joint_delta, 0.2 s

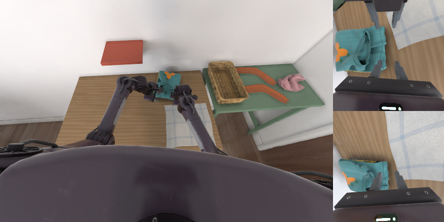R joints 11 -6 -26 83 12 -71 -76, 558 -6 76, 39 13 -91, -92 2 -39, 36. L joints 19 10 -9 79 -66 -58 151, 561 110 80, 30 -32 -90, -91 18 -36, 36. Torso joints 816. Base. Camera 120 8 728, 46 5 -88, 10 -99 0

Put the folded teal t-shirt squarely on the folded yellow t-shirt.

R494505492514507486505500 L495496512508472494516500 B500500500
